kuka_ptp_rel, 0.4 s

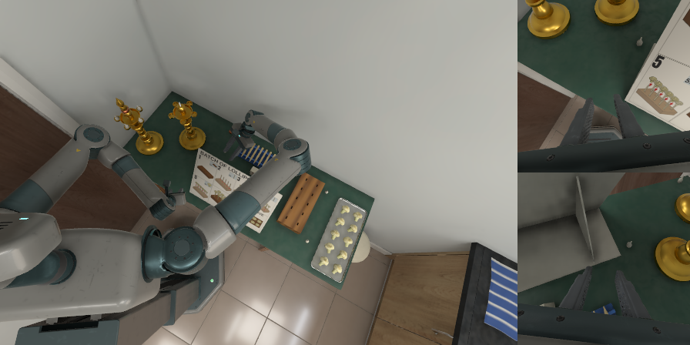R joints 84 53 -119 81 -51 62 70, 547 -344 117, -26 47 -85, 88 47 0, 45. L joints 73 -11 -125 118 41 -97 146, 370 -88 86, 50 4 -87, 8 -100 0, 39. Torso joints 856. Base. Camera 51 -370 1227, 33 -10 -94, -6 -99 9

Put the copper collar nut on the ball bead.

R: PTP_REL {A1 -2.76, A2 0.93, A3 2.32, A4 -2.95, A5 5.66, A6 -6.24, A7 7.20}
